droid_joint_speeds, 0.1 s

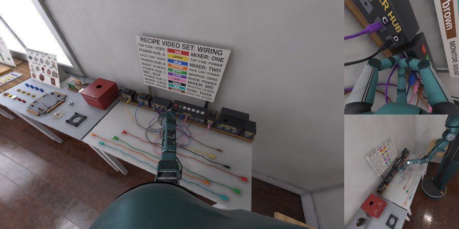R joints 18 27 64 26 -49 53, 690 -204 77, 68 -55 -49, -36 -83 43, 2, tips 0 -13 151, 1 1 146, -12 7 151. Torso joints 753. Base. Head -18 50. Camera 104 -23 794, 61 -20 -76, -30 -95 0

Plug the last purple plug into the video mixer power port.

[0.01, 0.01, -0.01, 0.00, -0.01, 0.00, 0.99, 0.000, -0.036, 0.016, 0.025, 0.015, 0.016, -0.040, 0.020, 0.021, 0.000, 0.000, 0.000, 0.00, 0.00, 0.00]
